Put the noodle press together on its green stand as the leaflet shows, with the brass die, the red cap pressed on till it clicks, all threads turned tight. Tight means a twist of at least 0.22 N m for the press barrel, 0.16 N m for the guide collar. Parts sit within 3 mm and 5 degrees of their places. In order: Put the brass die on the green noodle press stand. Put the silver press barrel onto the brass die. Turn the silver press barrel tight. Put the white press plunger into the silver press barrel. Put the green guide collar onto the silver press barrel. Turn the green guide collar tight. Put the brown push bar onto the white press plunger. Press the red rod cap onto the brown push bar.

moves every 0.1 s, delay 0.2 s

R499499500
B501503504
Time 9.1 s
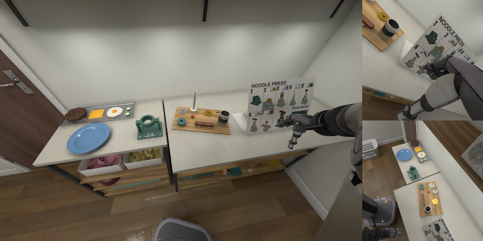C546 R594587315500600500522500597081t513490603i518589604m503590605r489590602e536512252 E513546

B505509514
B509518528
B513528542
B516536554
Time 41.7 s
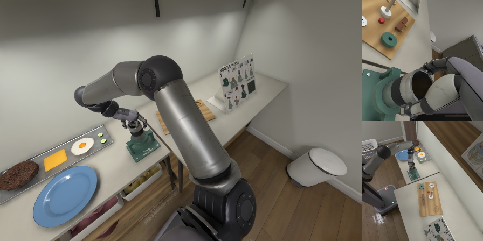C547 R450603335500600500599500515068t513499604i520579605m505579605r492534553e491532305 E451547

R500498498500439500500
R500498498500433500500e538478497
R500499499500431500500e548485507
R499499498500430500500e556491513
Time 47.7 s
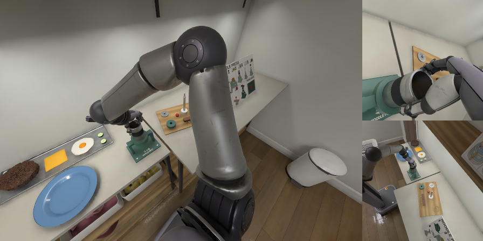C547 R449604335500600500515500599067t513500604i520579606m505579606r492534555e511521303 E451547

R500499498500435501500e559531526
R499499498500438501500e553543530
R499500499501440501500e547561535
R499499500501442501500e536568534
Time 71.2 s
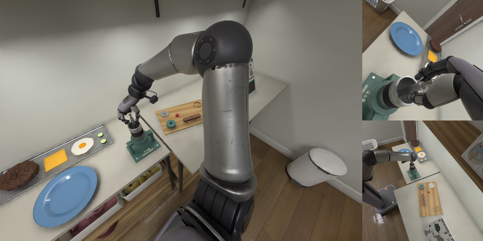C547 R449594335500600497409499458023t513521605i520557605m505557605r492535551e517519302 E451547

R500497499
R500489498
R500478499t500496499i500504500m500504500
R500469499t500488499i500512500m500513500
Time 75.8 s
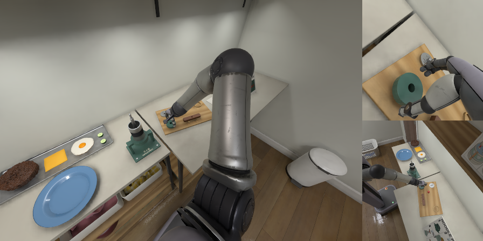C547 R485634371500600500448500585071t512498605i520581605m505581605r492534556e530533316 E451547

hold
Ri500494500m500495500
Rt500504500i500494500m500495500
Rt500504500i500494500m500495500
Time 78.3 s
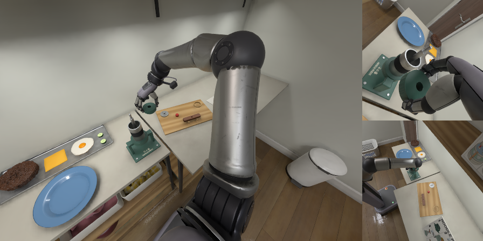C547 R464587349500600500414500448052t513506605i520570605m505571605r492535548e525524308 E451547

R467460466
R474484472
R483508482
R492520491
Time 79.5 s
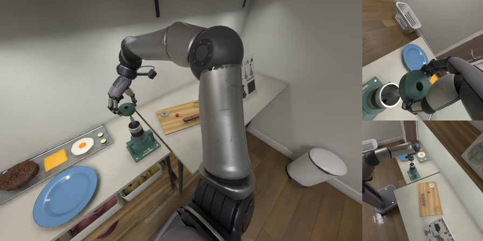C547 R449577334500600500433500426052t513506605i520570605m505571605r492536547e516521304 E451547

Re514509513
Re520516520
Re523521524
Re521524524
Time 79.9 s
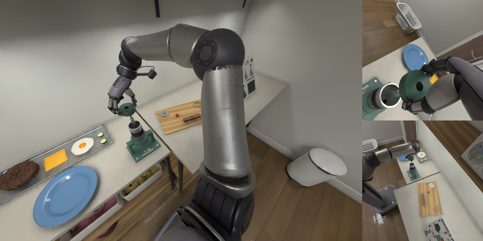C547 R449577334501600500433500426052t513506605i520570605m505571605r492536547e517522306 E451547

Re519526524
Re516528523
Re514529522
Re511530520
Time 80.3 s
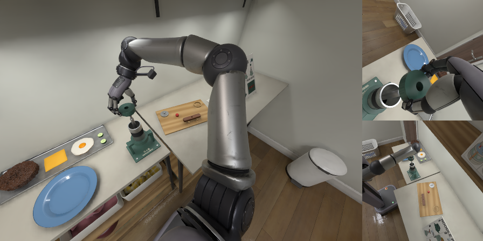C547 R449577334501600500433500426052t513506605i520570605m505571605r492536547e524530314 E451547

Re508530518
Re506531517
Re504530515
Re502529514
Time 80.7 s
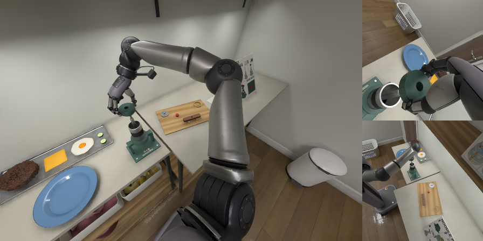C547 R449577334500600500433500426052t513506605i520570605m505571605r492536547e528540321 E451547

Re500525511
hold
hold
hold
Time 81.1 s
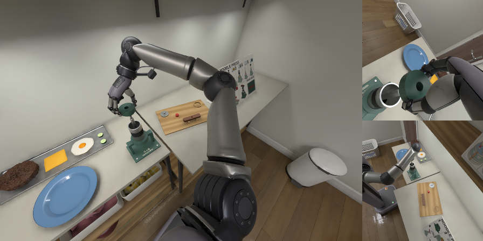C547 R449577334500600500433500426052t513506605i520570605m505571605r492536547e528549326 E451547

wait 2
R500500499
R500502499
R500505498
R500506498
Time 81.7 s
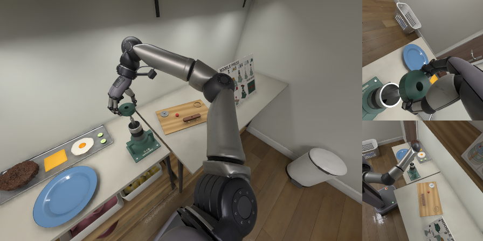C547 R449577334500600500433500426052t513506605i520570605m505571605r492536547e528551326 E451547

R500506498
R500506499
R500506499
R500506499
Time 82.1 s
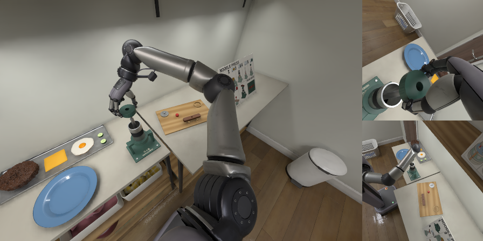C547 R449579334500600500433500426052t513506605i520570605m505571605r492536547e529552327 E451547

R500506498
R500506498
R500506498
R500506499
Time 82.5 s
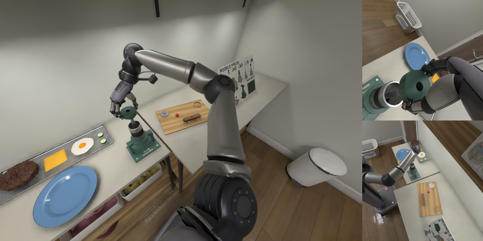C547 R449582334500600500433500426052t513506605i520570605m505571605r492536547e529553327 E451547

R500506499
R500506499
R500506499t500522497r500501500
R500506498
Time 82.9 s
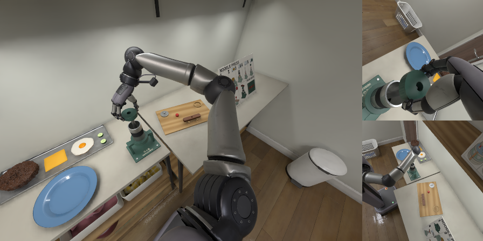C547 R449584334500600500433500426052t513506605i520570605m505571605r492536547e530553327 E451547

R500506498
R500506498
R500506499
R500506499
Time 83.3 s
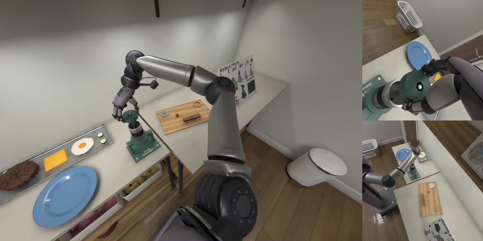C547 R449587334500600500433500426052t512506605i520570605m505571605r492536547e530554327 E451547

R500506499
R500507499
R500507499
R500506499
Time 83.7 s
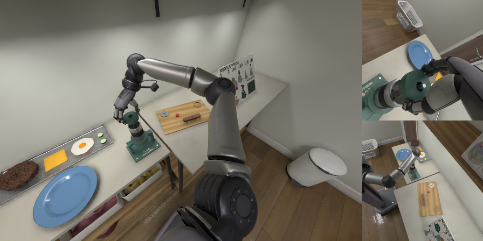C547 R449589334500600500433500426052t512506605i520570605m505571605r492536547e531555328 E451547

R500506498
R500506498
R500506498t502522497
R500506499
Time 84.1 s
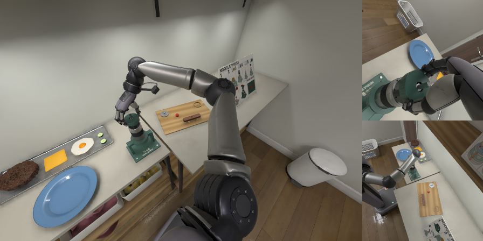C547 R449592334500600500433500426052t512506605i520570605m505571605r492536547e531556328 E451547

R500506499
R499506499
R499505499
R500504499
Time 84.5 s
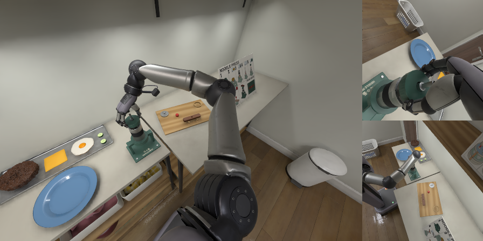C547 R449594334500600500433500426052t512506605i520570605m505571605r492536547e531557328 E451547

R500503498
hold
hold
R500500499500519500500
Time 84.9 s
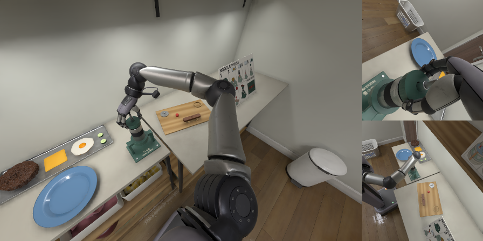C547 R449596334500600500433500426052t513506605i520570605m505571605r492536547e531557328 E451547

R500500499500538500500e529504496
R500500500501555500500
R500500500501564500500
R499500499500567501500
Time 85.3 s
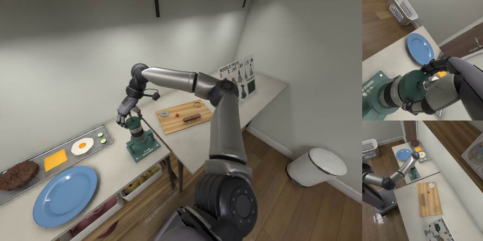C547 R449596334501600500421500439052t512506604i520570605m505571605r492536547e535557328 E451547

R499500499500568502500e518493492
R499500499500567502500
R499500499501568501500t503522497i498487499
R499500499501569500500
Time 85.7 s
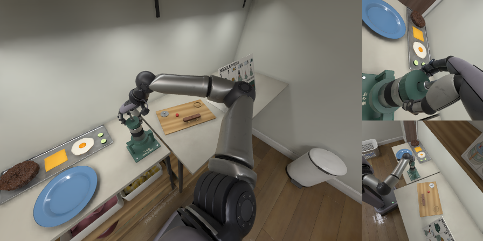C547 R449596335501600500400501509052t512507604i520570605m505571605r492536547e545556325 E451547

R499500499501570500500e462465495
R499500500501571500500
R499500500501571500500
R500500499501572500500e438472488
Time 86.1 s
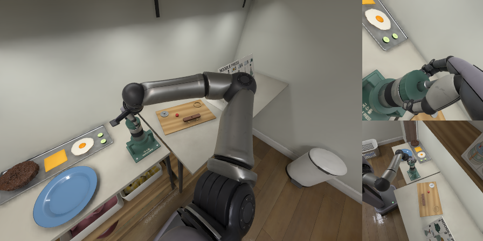C547 R449596334501600499428501570052t512507604i520571605m505571605r492536547e539547323 E451547

R500500499501572499500
R500500499501569499500
R499500499501566498500e444486481
R499500498501558499500e451484475
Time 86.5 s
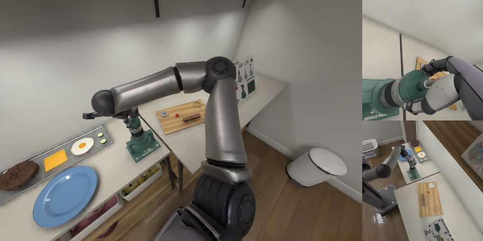C547 R449596335499600499503501600052t513507604i520570605m505571605r492536547e520537320 E451547

R499500498501549499500t502519498i499489499m500491499e458483472
R499500498500533500500t501508500i500496500m500496500e471486476
R499500498500518500500t500499500i500501500m500501500
Rt500498500i500502500m500502500
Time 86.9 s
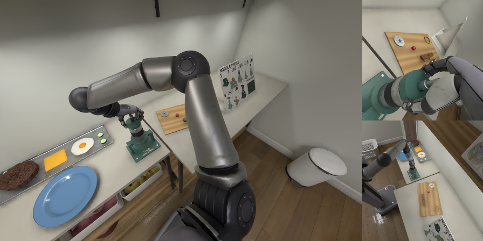C547 R449596335500600500574500568052t513506604i520570605m505571605r492536547e504532312 E451547

Rt500497500i500502500m500502500
R499500499500501500500t500496500i499503500m500503500
Rt500493500i499507500m500507500r500499503
R500499499t500495500r500498505
